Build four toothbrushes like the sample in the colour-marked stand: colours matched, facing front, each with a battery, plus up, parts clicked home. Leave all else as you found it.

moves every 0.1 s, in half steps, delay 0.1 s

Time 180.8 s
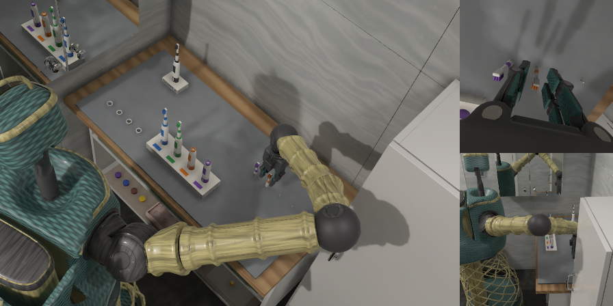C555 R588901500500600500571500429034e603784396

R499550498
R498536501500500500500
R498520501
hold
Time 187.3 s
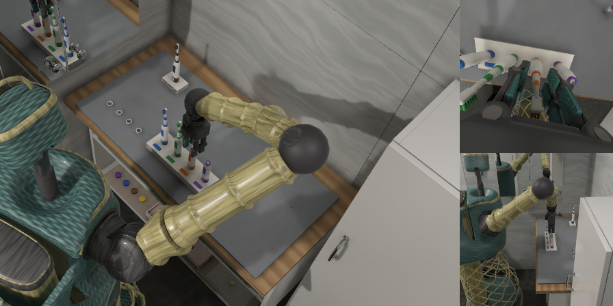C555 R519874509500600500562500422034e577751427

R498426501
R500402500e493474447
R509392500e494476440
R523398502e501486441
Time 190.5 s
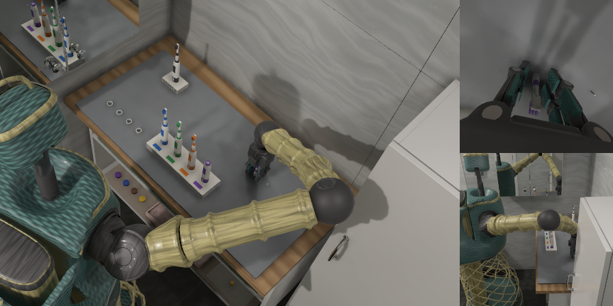C555 R578909510500600500572500431034e601784413

hold
hold
R500500500500500500466
hold
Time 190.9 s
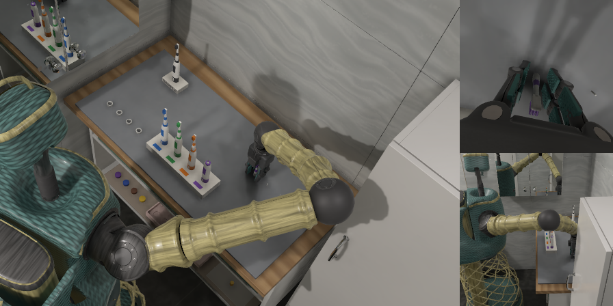C555 R577909510500600500572500431034e601784413

hold
hold
R498496501
R498476501
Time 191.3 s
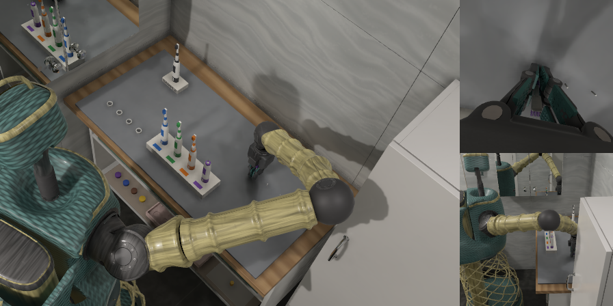C555 R577909510500600500572500431005e601784413

R493450499
R471424492
R445408485
R426408479e478448475
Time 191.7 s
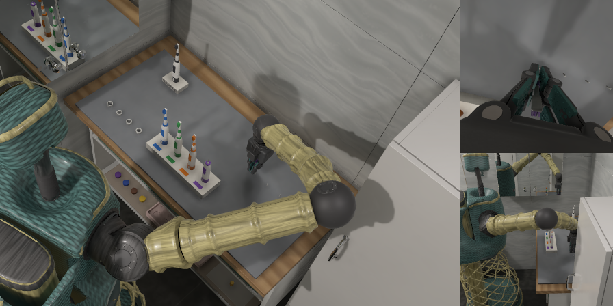C555 R573897509500600501572500431004e600780409

R417414478
R411418476
R408422473498498501500
R405424472
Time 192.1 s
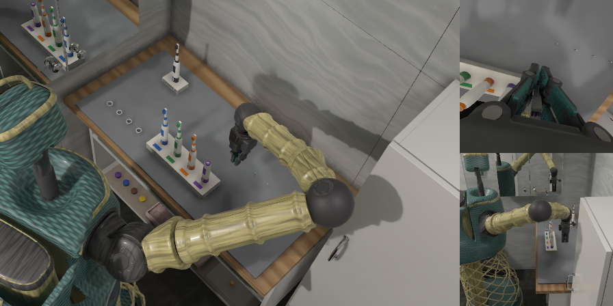C555 R556878504501600501572500431004e595769403

R405430472
R409450475
R419474478
R451506487
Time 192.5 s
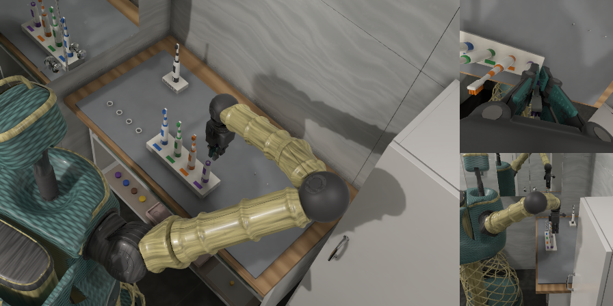C555 R536865498501600500573499431004e589759402

R482528496
R497524499
hold
R497500499
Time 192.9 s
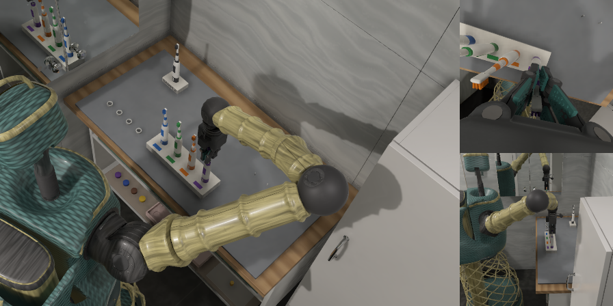C555 R532869497500600500572500431004e588758405

hold
hold
hold
R500500500
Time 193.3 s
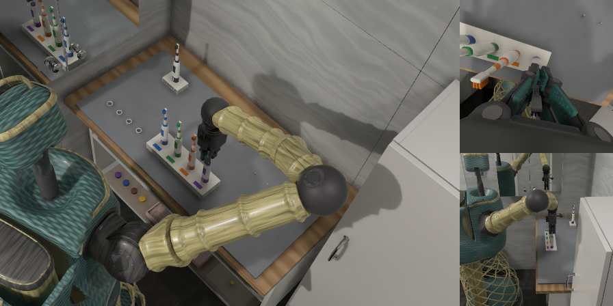C555 R532869497500600500573500431004e588758405

R501500502
hold
hold
hold
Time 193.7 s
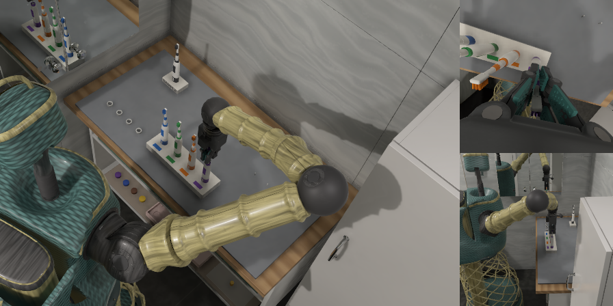C555 R532869497500600500573500431004e588758405

R497500499500510500500e493492499
R499502498500522500500e489486501
R499500498500526500500
R499500498500526500500
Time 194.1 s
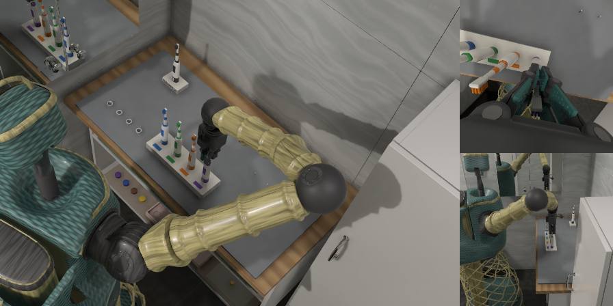C555 R532870497500600500565500424004e587757405

R498506501500516500500
R498510501
R500516500
R500520500
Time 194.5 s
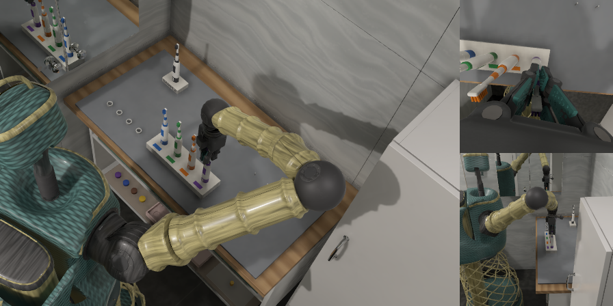C555 R532871497501600500557500418004e586756406

R499524498
R500526500
R500528500
R500524500
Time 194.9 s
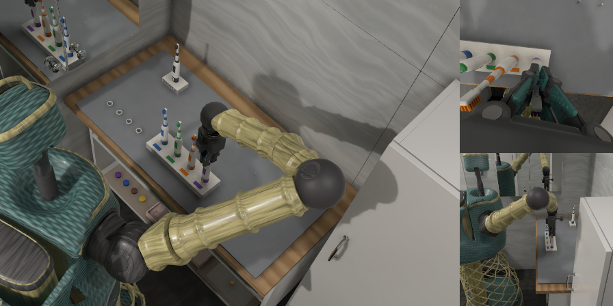C555 R532874497501600500557500418004e587757408

hold
hold
R502516499
R502506499
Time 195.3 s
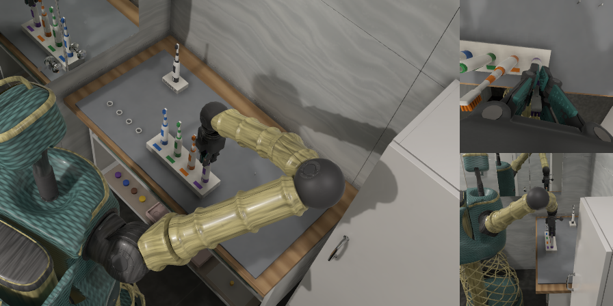C555 R532874497501600500557500418004e587757409

R500500500
R499496498
R499500498
R498504501
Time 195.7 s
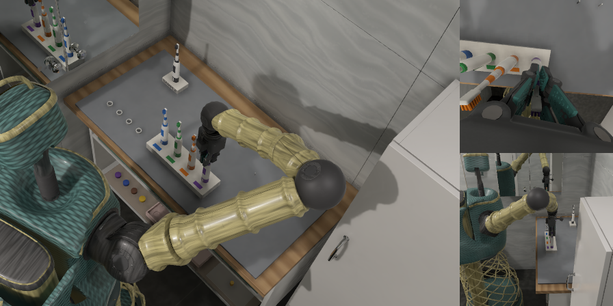C555 R532874497501600500557500418004e587757408

R498506501
hold
hold
R500504500500500500540
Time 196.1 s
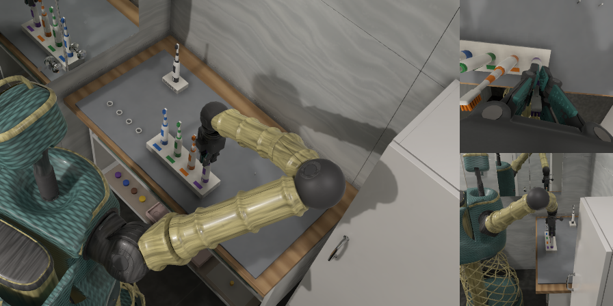C555 R532874497501600500557500418004e587757408

R500504500500500500540
R500506500500500500540
R500502500500500500519
hold
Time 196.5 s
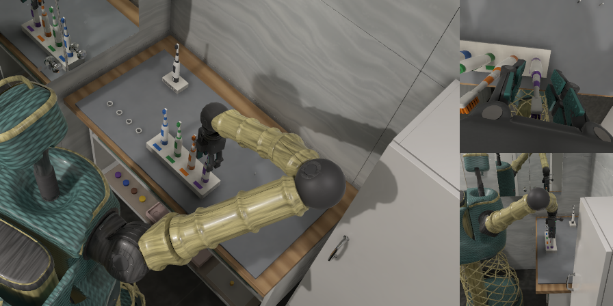C555 R532875497501600500557500418050e587757408

hold
R498488501
R498470501
R500444500
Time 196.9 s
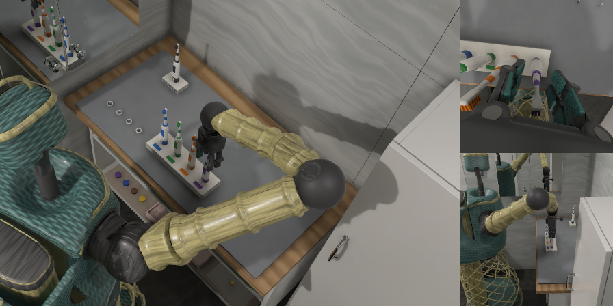C555 R532873497501600500557500418050e587757408

R500416500
R499400498e486476451
R501394497e483476450
R504398494e486482451
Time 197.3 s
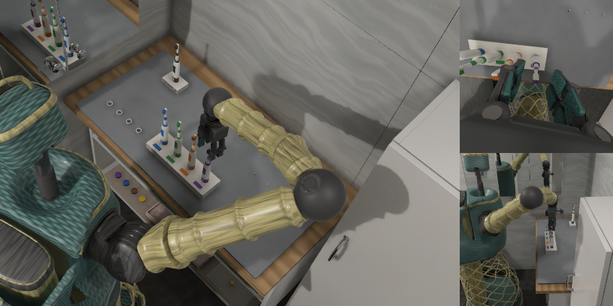C555 R532854497501600500557500418050e585753399

R505410488e495494455
R505430488e514516466
R504452491e519524479
R504472495
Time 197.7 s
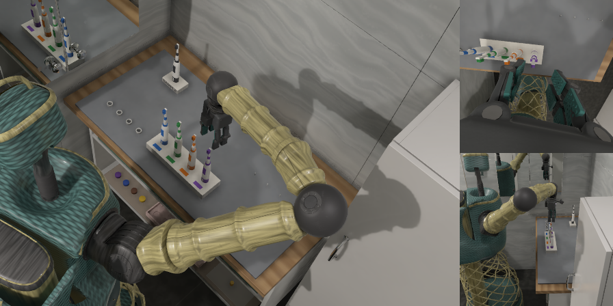C555 R533836494500600501557500418050e584752389

hold
hold
hold
hold
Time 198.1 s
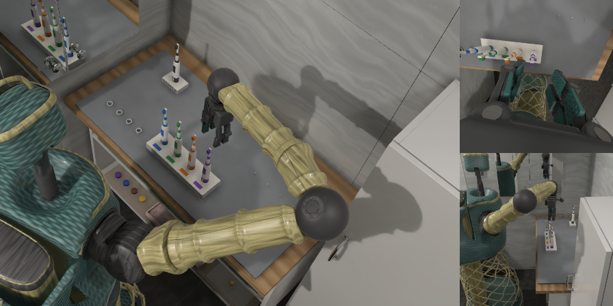C555 R533834494501600500557500418050e585754388

hold
hold
hold
hold
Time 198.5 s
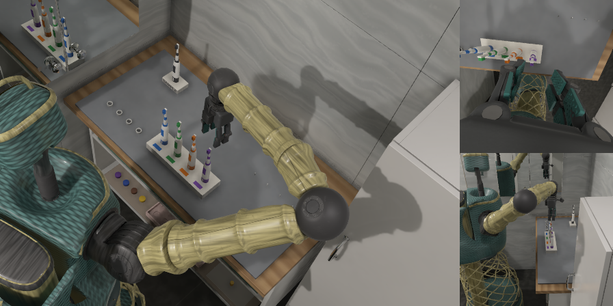C555 R533834494501600500557500418050e585754388

hold
hold
hold
hold
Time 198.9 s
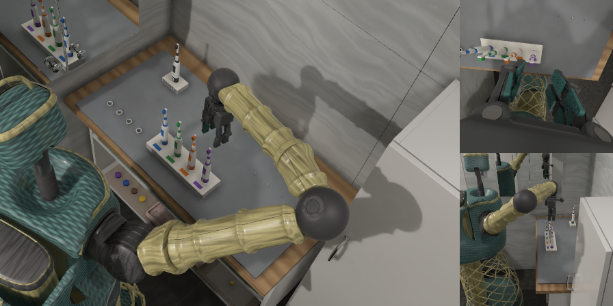C555 R533834494501600500557500418050e585754388

done
